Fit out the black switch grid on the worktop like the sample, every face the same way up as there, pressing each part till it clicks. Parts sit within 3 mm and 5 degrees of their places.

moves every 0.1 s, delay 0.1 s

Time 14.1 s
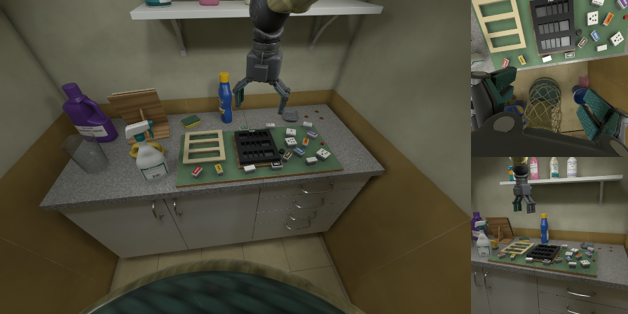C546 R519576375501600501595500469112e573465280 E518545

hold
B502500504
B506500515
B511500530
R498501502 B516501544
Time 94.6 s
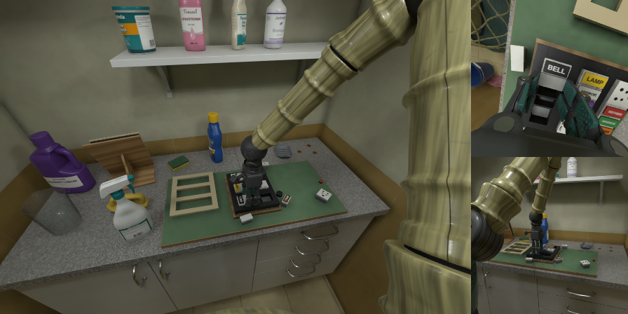C538 R515647374500600500481500598044e576491338 E485538

hold
hold
R501508500
R501501500500500498510
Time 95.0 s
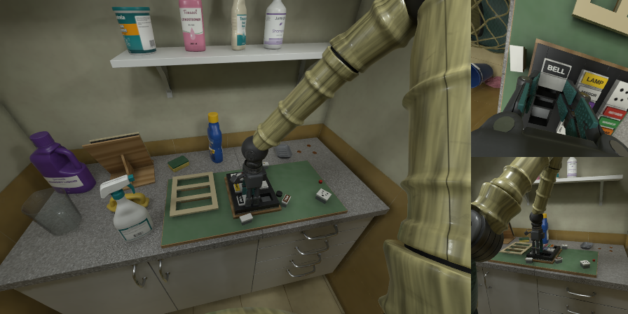C538 R515647374498600500481499598044e576491339 E485538

R501500500
R500498500
hold
R501496499500501499500
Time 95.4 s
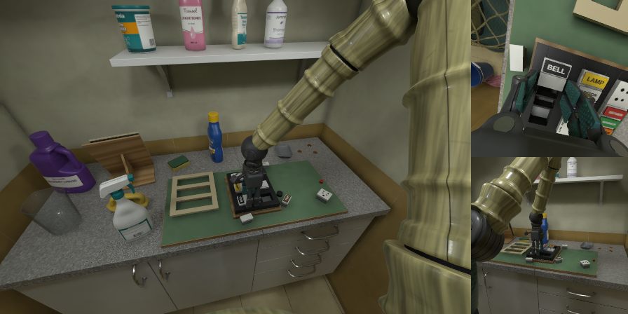C538 R516647373500600500481500598054e575490338 E485538

R511486500500507500500
R525476500500514500500
R543483499500523500500
R557497499499530500500e527491479
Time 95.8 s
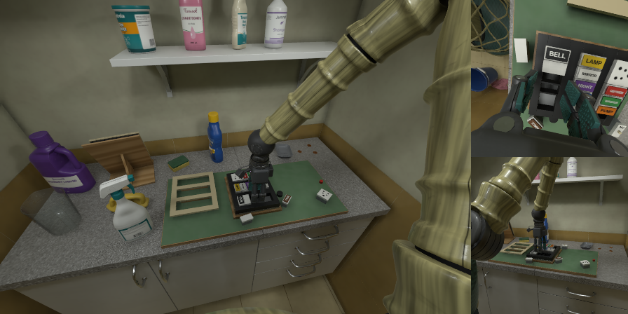C538 R523640373500600500496500600054e580487332 E485538

R562505501499533500500e526494482
R561506502500533499500e521495484
R552504500500528499500e514495487
R540503500500522499500e509496490
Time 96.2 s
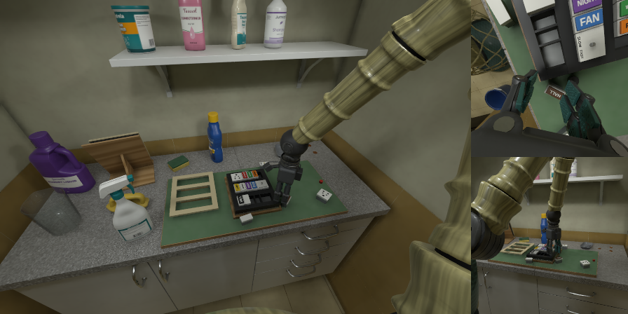C538 R549642373499600500542500591054e591483323 E485538

R522502500500512499500e502498496
Re498499499
hold
R499500500500500499500
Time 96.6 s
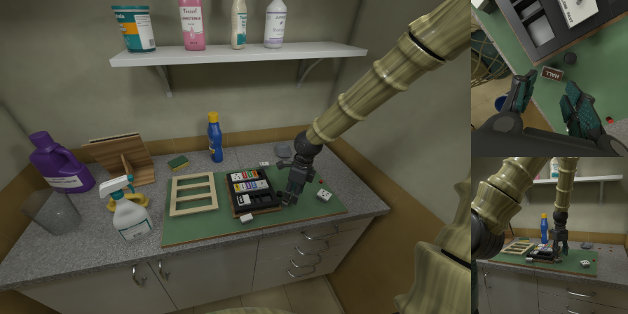C538 R558642373499600500556500583054e595482320 E485538

R499502500
R499515500
R500527500
R500522500
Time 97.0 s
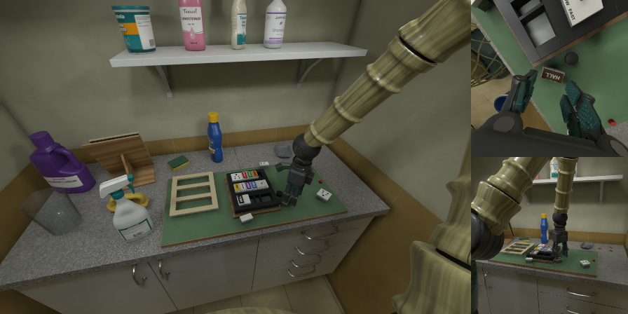C538 R558646373500600500556500583054e593483323 E485538

R500509500500500500480
hold
hold
hold
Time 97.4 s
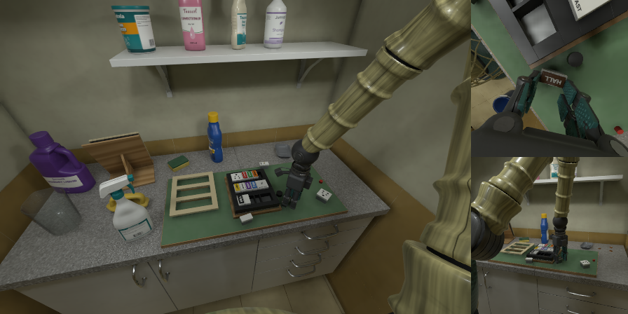C538 R558650374500600500556500583044e590486328 E485538

R499497501
R499480500
R499463499500503500500
R495459498500518500500
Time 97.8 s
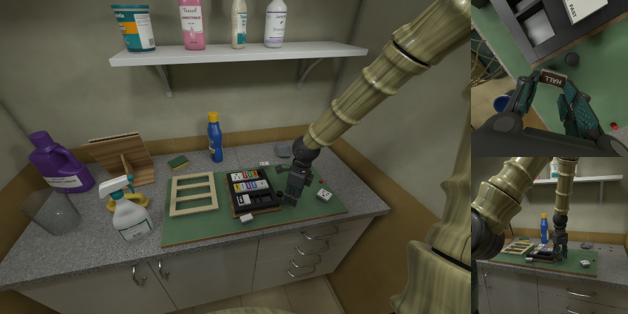C538 R558645373500600500556500583044e591484324 E485538

R489467499499534500500e481477478
R479481500499542499500e462481491
R471492500499544499500e448485500
R468499499499545500500
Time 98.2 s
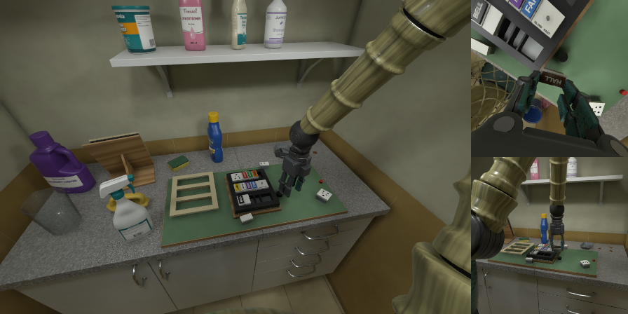C538 R551633373500600500589500545044e584475315 E485538

R467501499500545500500
R468501499500545500500
R467502499499545500500
R467502499500545500500
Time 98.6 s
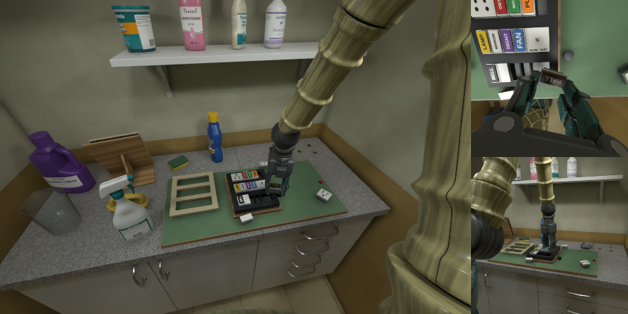C538 R537633373500600500598500478044e558471317 E485538

R468502499500545500500
R468501499500546500500
R468501499499546500500
R468502499499544500500e453506491
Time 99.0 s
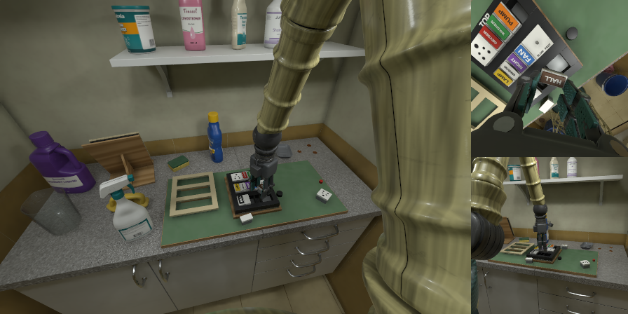C538 R523634373500600500561500421044e533471315 E485538

R471502499500539500500
R483501499500524500500
hold
R500500500500501501500
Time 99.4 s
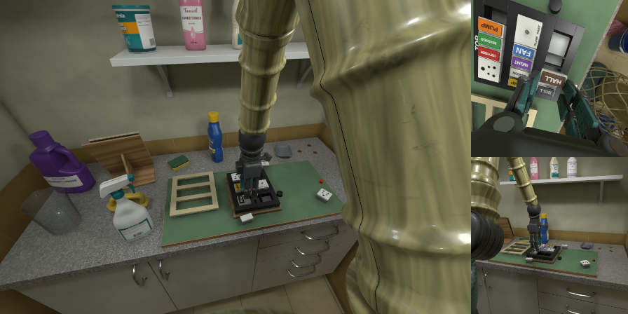C538 R514635373501600500519500402044e515473312 E485538

hold
R500501500
R500507500
R500515501
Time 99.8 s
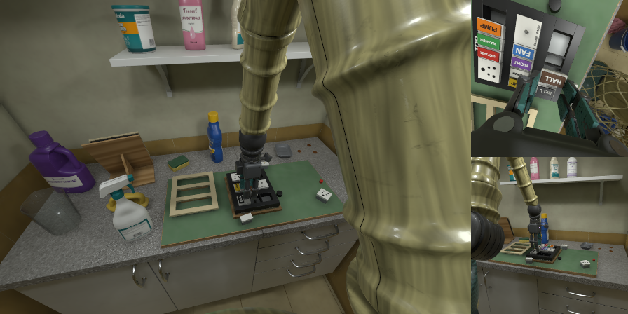C538 R514635373500600500519500402044e516473312 E485538

R501516502
R500512501
R500510499
R499511499
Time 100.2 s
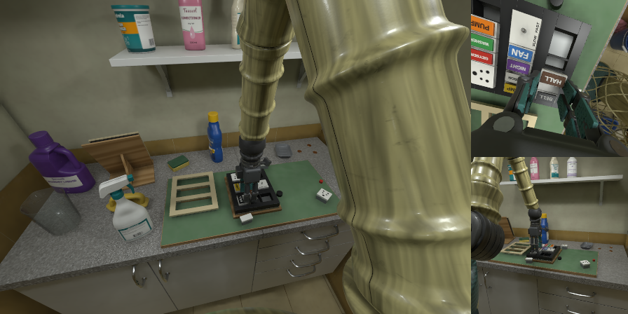C538 R514641373500600500519500402044e515477317 E485538

R500508501
R500505500500500500510
R500501500501500500508
hold
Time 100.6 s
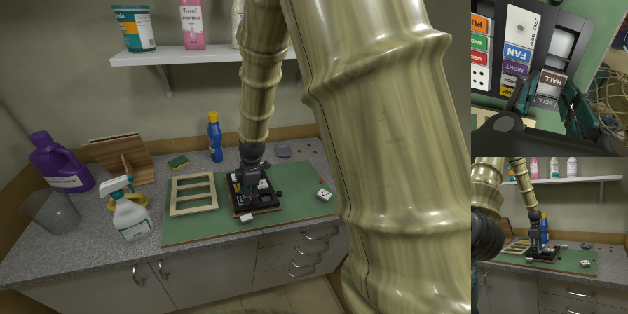C538 R514644373500600500519500402053e515478319 E485538

R500500500500500500500
R501498500
R508489501
R515481503
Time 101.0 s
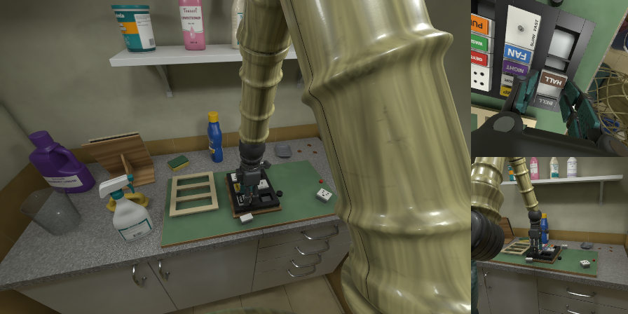C538 R514643373500600500519500402052e515478319 E485538

R519486503
R518496503
R511502503
hold
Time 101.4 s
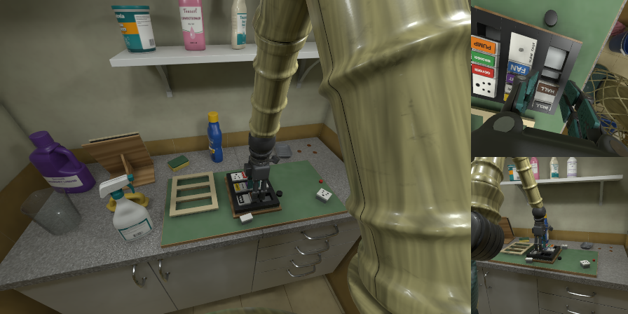C538 R522639375500600500519500402052e520475317 E485538

hold
R499499499500500500468
hold
hold
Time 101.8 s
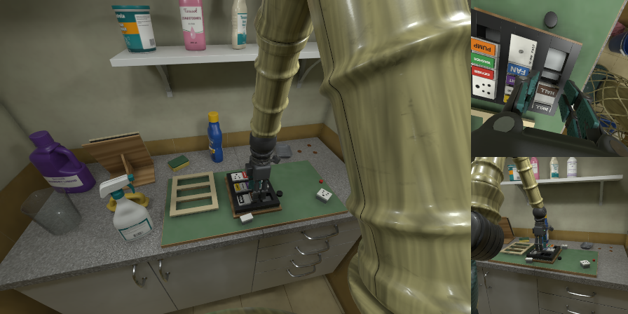C538 R522639375500600500519500402040e521475318 E485538

hold
hold
R500506500
R500512500
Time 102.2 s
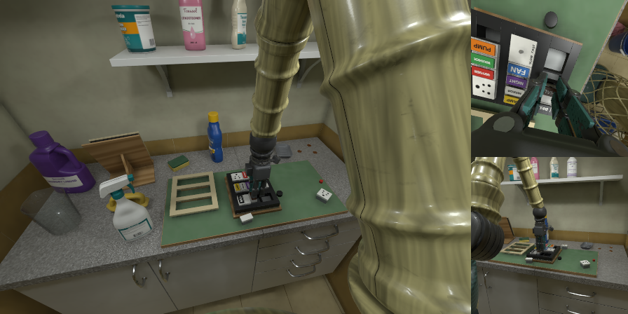C538 R522639375500600500519500402020e521475318 E485538

R500515500
R500513500
R499515500
R500514500
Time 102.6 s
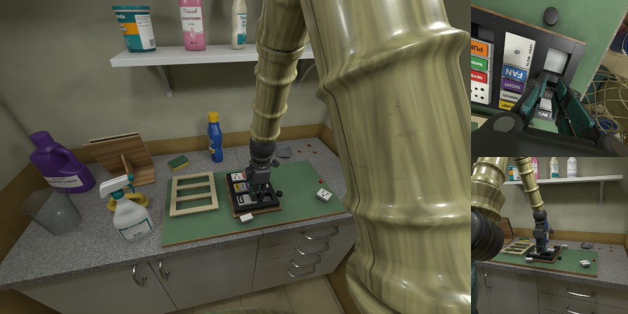C538 R522644375499600500519500402020e522478322 E485538

R500515500
hold
hold
R500506500
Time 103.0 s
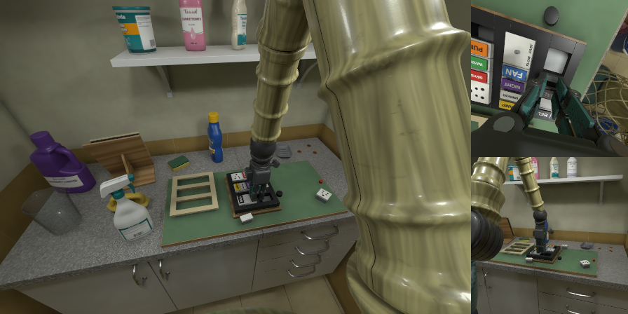C538 R522644376499600500519501402020e523478323 E485538

R500497503500499499534
R505490518500490499500
R510485534500479499500
R514491547500467500500
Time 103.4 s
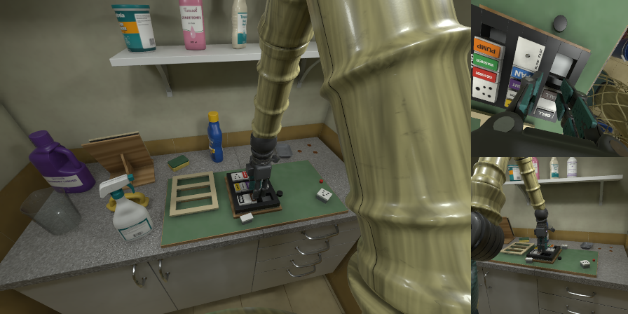C538 R524641380500600500529500404048e523477322 E485538

R516500556500457500500
R518504559501453500500
R517504558501452501500e553523534
R517502557501452501500
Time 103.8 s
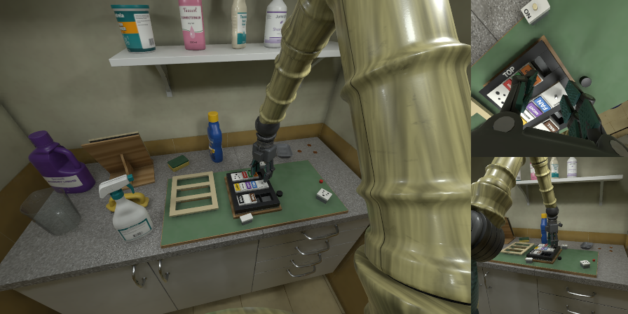C538 R531640403500600499581499441054e539483332 E485538

R517502556502453501500
R514503549502460501500
R510503538501469500500
R505501520501482500500
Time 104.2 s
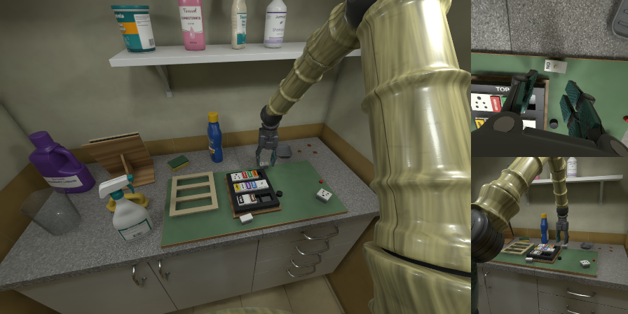C538 R538642426500600499600500501054e560496345 E485538

R500499506
hold
hold
hold
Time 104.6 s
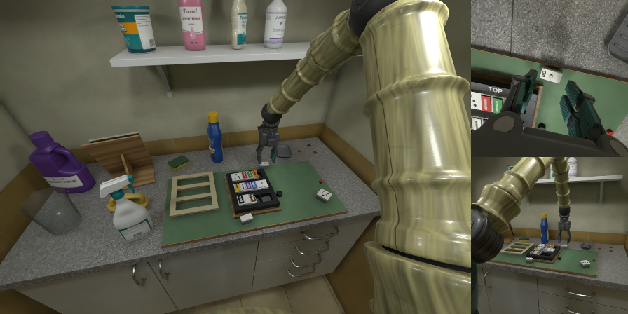C538 R539642430500600500599500512054e564499348 E485538

hold
R500516499
R499529499500499500500
R499524499
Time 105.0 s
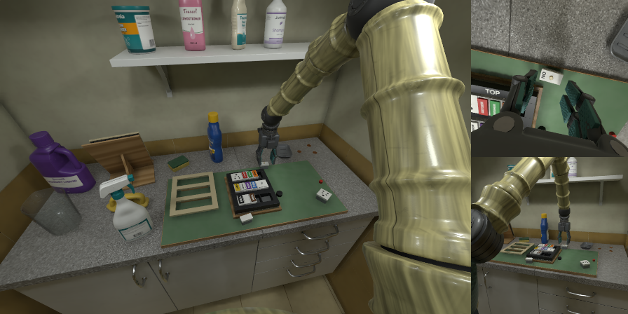C538 R539646429500600500599500512054e564501349 E485538

R500509500500500500480
hold
hold
R499500500
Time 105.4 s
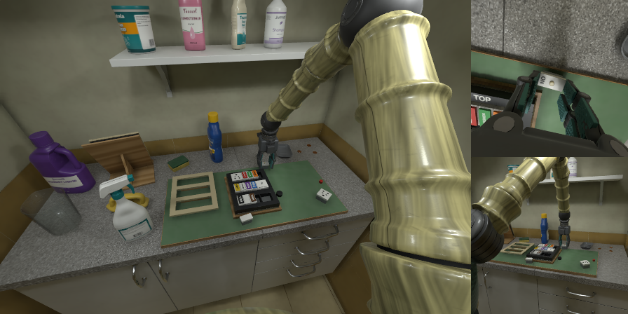C538 R539650429500600500599500512044e563504352 E485538

R500498501
R500481500
R499463499500497500500
R499460498501483500500e519482484
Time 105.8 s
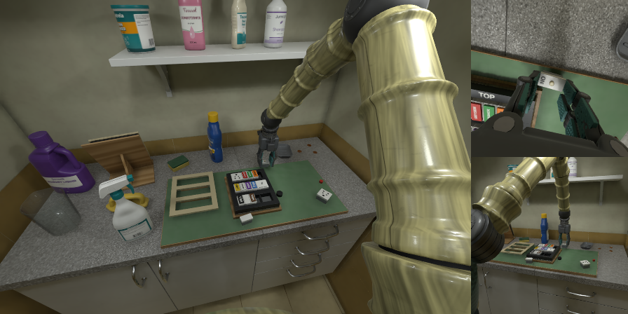C538 R539645429500600500599500513044e563502349 E485538

R499470496500467500500
R498482491500459500500
R496490485500457501500
R493495479500456501500
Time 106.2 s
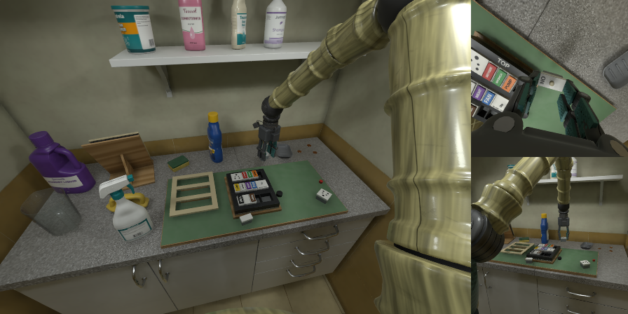C538 R538634426500600500581500558044e573497343 E485538

R493498478500456500500
R494502478500456500500e529507496
R494504479500456501500e531509497
R495503479500456501500e529510497
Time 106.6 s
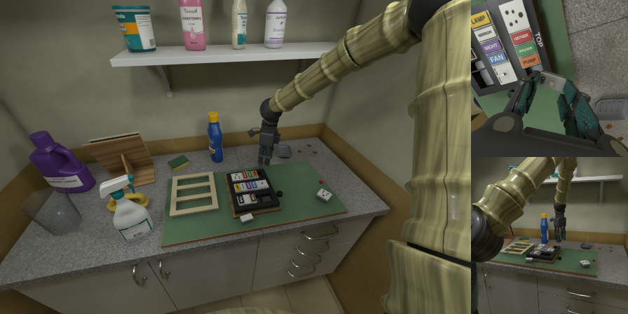C538 R535634417500600500528500596044e585497341 E485538

R494502480500459500500e525509498
R495501487500475500500e515506499
hold
hold
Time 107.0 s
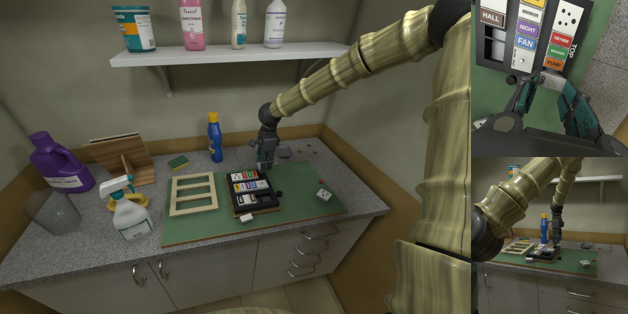C538 R533635411500600500481500598044e595501340 E485538

R500500500500500500500
R500502499
R499510499
R499518499
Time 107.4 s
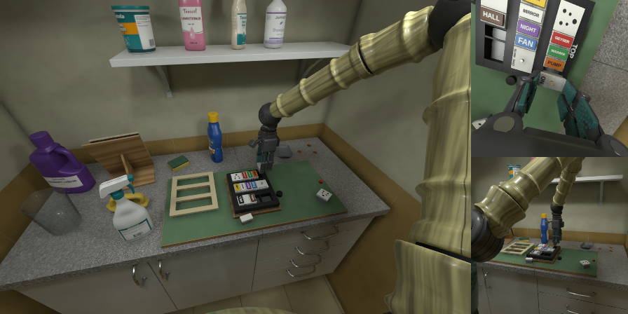C538 R533636411500600500481500598044e595501340 E485538

R499518500
R499513500
R500513499
R500520500
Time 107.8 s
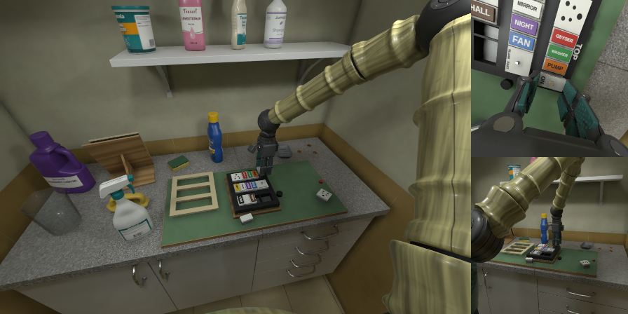C538 R533642411500600500481500598044e593504343 E485538

R500523501
R500522501
R501518501
hold
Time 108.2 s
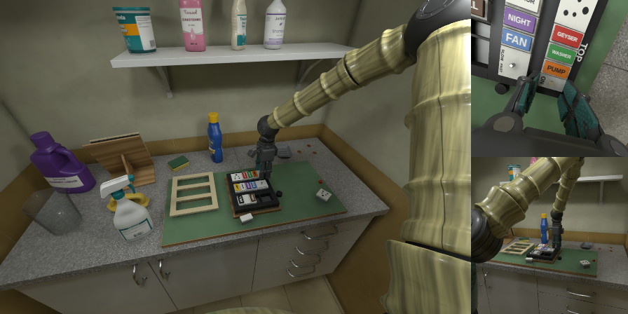C538 R533647411499600500481500598044e592507347 E485538

hold
R501509501
R501501501500501498510
R501500501
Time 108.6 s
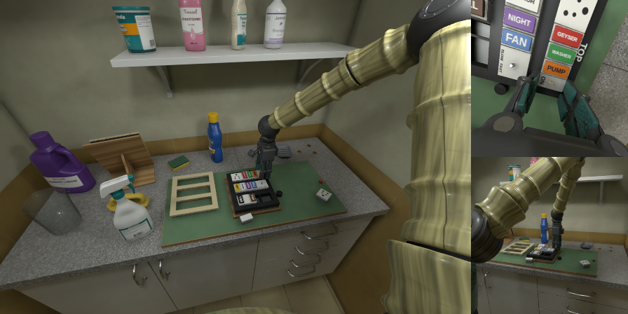C538 R533647410499600500481500598045e593506345 E485538

R500499500
R499498499500500499500
R499496498500501500500
R497486491500507500500e501489491
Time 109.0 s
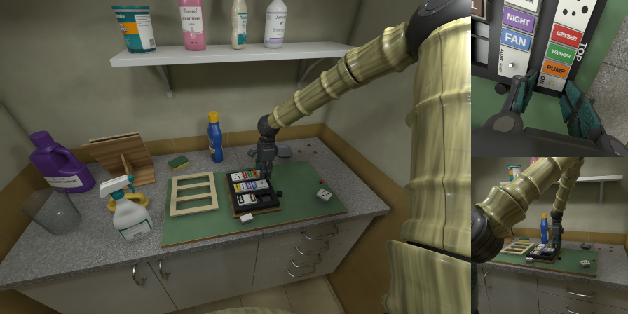C538 R533647410500600500481500598054e592506345 E485538

R494476480500514499500
R487480464500524499500
R481492450500533500500
R480501444499537500500
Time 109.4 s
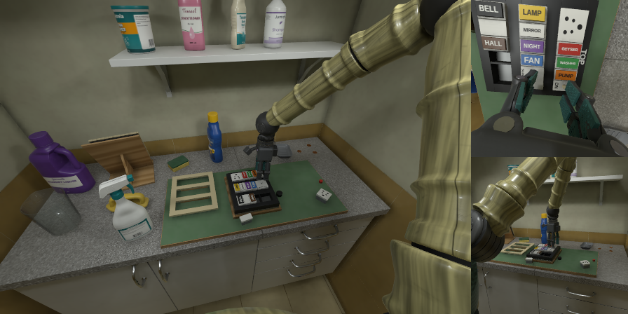C538 R529640399500600500509500600054e587496339 E485538

R482502444499537499500
R482503444499537499500
R481502444499537500500
R481502444499537500500
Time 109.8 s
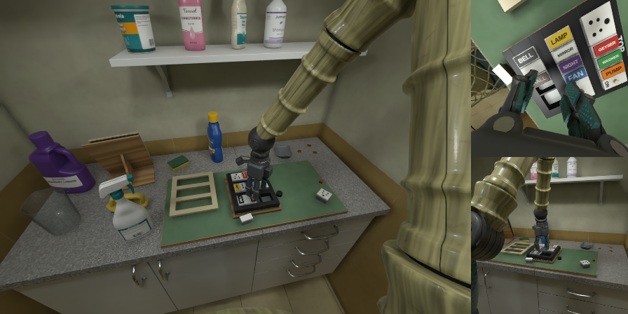C538 R521641375500600501561499580054e565481330 E485538

R483503447499536500500
R486503455499530500500
R488502466499522500500
R493501481499512500500
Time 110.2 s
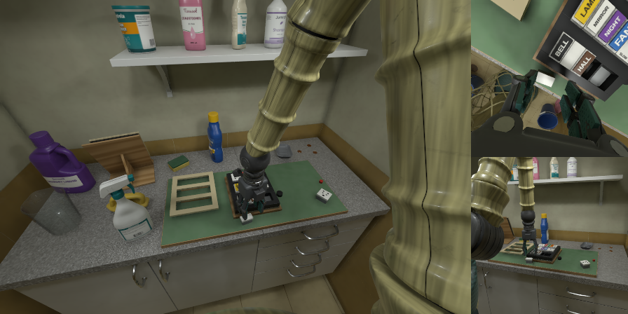C538 R514642354500600501591500542054e542472319 E485538

hold
hold
hold
R499516501
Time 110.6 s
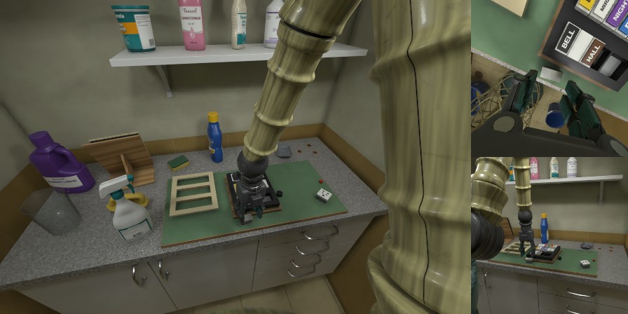C538 R513642351500600500594500535054e537471317 E485538

R498529501
R499524502
R500509501500500500480
hold
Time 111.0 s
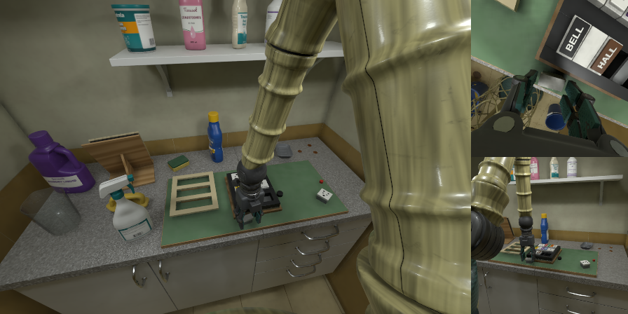C538 R512651351500600500593500536054e533477323 E485538

hold
hold
R500497501
R500478500
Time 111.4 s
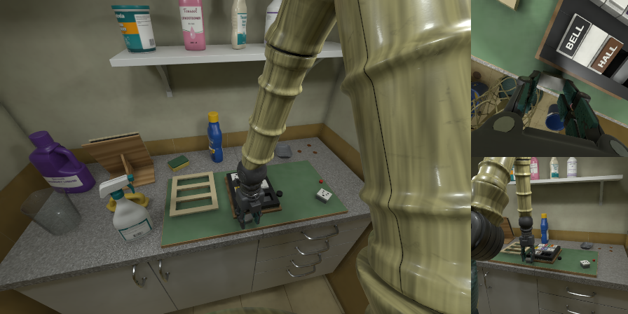C538 R512651352500600500593500536044e532477324 E485538

R501460500500497500500
R504458505500480500500e546479476
R508468513500462500500
R515484525500453500500
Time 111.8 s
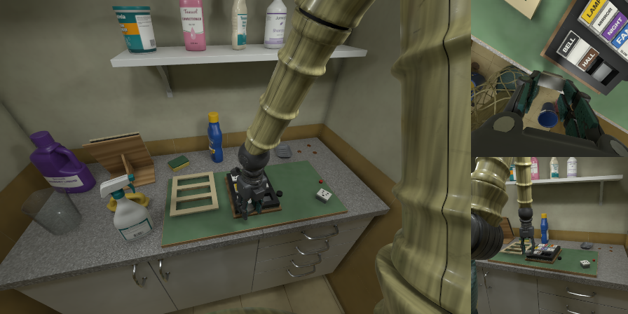C538 R514636354500600500584500554044e544469316 E485538

R519496532500452501500
R520502534500452501500
R520504534501452500500
R519504532501455500500
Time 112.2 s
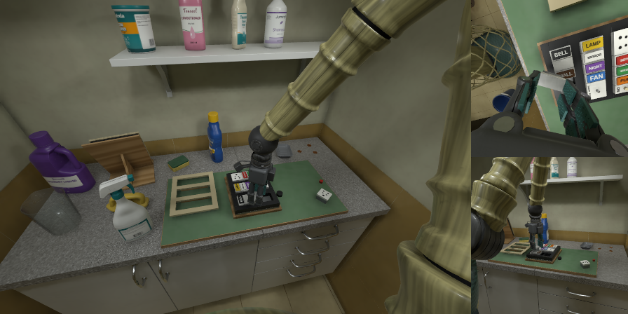C538 R522634366499600499528501596044e572475321 E485538

R517504528501460500500e549530517
R510502517501476500500
R504501505501491500500
R498499499
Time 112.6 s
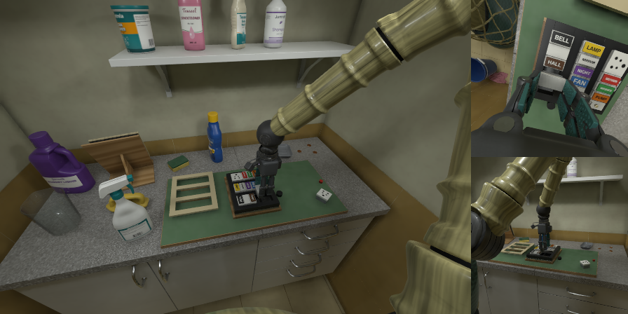C538 R528635376499600500481500598044e591487327 E485538

hold
hold
hold
R501500500
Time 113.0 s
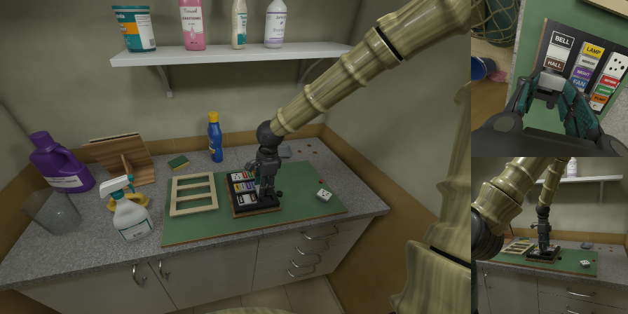C538 R528635376500600500480500598044e592487328 E485538

R500500500
hold
hold
R500508500
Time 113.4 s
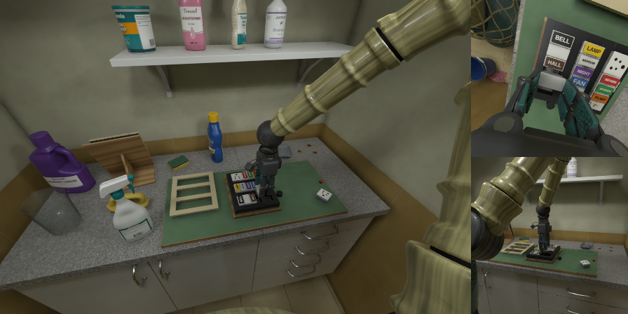C538 R528635376500600500481500598044e592487328 E485538

R499516499500501500500
R498516500
R499513500
R500514499
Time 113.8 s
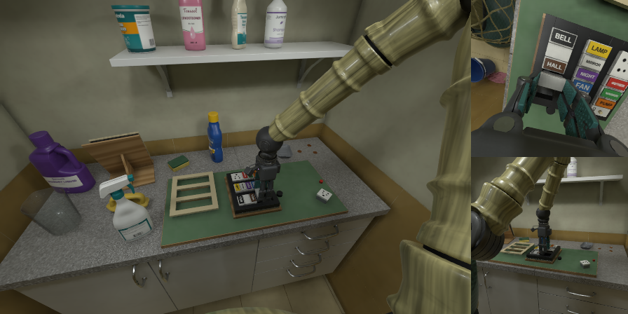C538 R528641376500600500481500598044e589488331 E485538

R501519500
R501524502
R501523501
R501518501
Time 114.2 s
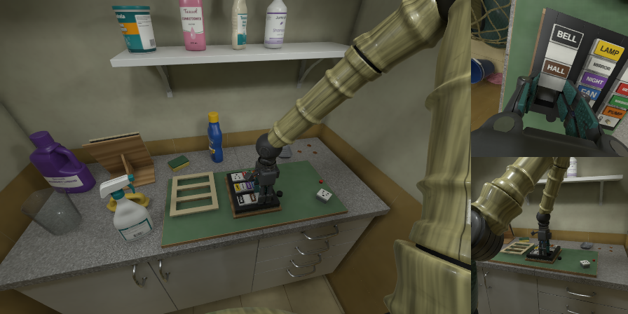C538 R528647376499600500481500598044e586491335 E485538

hold
hold
R502508501e493502504
R502502501500500498510
